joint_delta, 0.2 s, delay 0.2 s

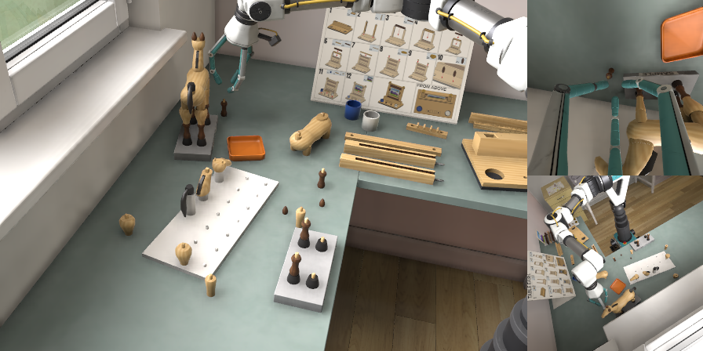R joints 106 55 -104 75 82 -72 -43, 753 -515 858, 26 -14 -95, 41 91 -3, 29, tips 0 -21 199, 18 10 199, -18 11 199. Torso joints 247. Base. Camera 366 727 1535, 17 -78 -60, -97 -25 5

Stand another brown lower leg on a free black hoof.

R443468501405502558452499t500501500i500500500m500499500 T501 B500500500
